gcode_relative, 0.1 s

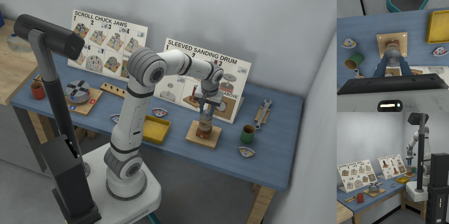R 490 55 1030, 0 0 -100, -59 81 0, 34. Base. Camera -233 -716 2203, 37 55 -75, 84 -55 1

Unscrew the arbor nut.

G91 G1 X0.2 Y0.0 Z-1.1
